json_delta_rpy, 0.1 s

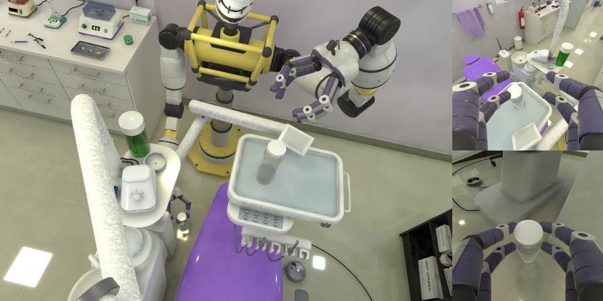R 762 -99 199, 58 59 -57, 71 -70 0, 50, tips 29 -36 234, 29 40 234, -29 46 234, -29 -43 234. L 736 316 1507, 56 -58 -59, -73 -68 -2, 89, tips 29 58 234, 29 -57 234, -29 -57 234, -29 58 234. Camera 1407 196 2167, -55 -5 -84, -22 97 9

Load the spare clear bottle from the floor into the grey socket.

{"right": {"position": {"x": 0.0, "y": 0.1, "z": 0.3}, "grip": 0.18}}
